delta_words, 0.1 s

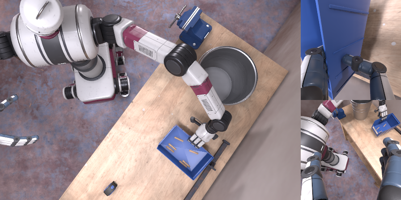R -403 791 26, 68 64 35, 44 1 -90, 126, tips 0 -75 145, 23 74 147, 0 74 147, -23 74 147. L 232 1242 -56, -31 88 -37, 57 48 66, 0, tips 0 -7 126, 23 -18 143, 0 -18 143, -23 -18 143. Camera 2251, 1 99 11, 100 -1 0

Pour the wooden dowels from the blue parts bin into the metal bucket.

R right 0 L right 5 up 37 away 4 ccw 2 tipright 1t500498500i500503499m500503499r500503499
